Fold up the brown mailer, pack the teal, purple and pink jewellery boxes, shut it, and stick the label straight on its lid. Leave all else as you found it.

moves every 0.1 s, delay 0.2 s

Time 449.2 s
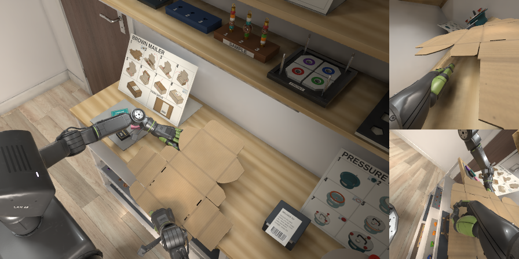C548 R471775371503598517453486587000t533578595i529610621m505541564r490538559l478537554e507733272 L479774461533593484409536522028t556396575i526360602m505347602r482355597l460377585e388724429

R496479497500504500500 L517496487494504494500
R495475498500505500500i499499501 L509496493496502496500
R495475500500507500500i500499501
R496476505501512501500 Li501496496
R497477510502516502500 Li501496495
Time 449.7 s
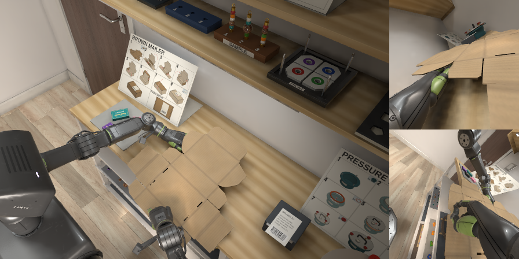C548 R469766370503598517461486591000t533578595i528610622m505541564r490538559l478537554e507733272 L489773454539588474414545525028t556396575i526360602m505347602r482355597l460377585e398723426

R499480513502518503500i500500499 Li501496495
R499485515502519503500 Li500497496
R499492516502519502500 Li500498496
R499497517502518502500i500501500 Li500500498
R499499518503518502500
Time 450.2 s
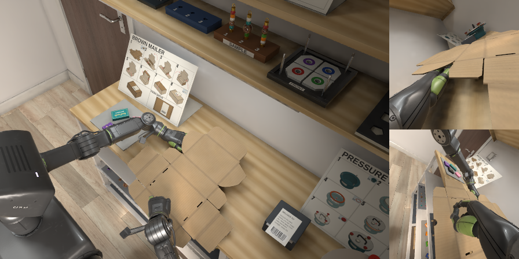C548 R469757377504598519490481598000t533578595i529609621m505541564r490538559l478537554e500742281 L489773454539588475414545524030t556396575i527355595m505347602r482355597l460377585e398723426

R499499518503518501500 Li500500499
R498499519503518501500
R498499519503518501500 Li499500500
R499502518502517501500
R499506517502515501500 Li500501501
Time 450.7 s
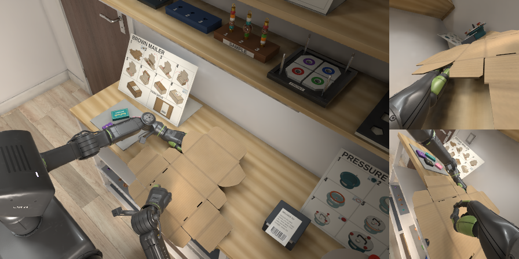C548 R469757387507597522524477594000t533578595i529610621m505541564r490538559l478537554e486751293 L489773454539588475414545524030t556396575i527355593m505347602r482355597l460377585e398723426

R499514512501511500500e486505508 Li500501502
R499522507501507500500
R500523503501504500500 Li500501502
R500521501500502500500 Li500502503
R500519500500501500500 Li500501502
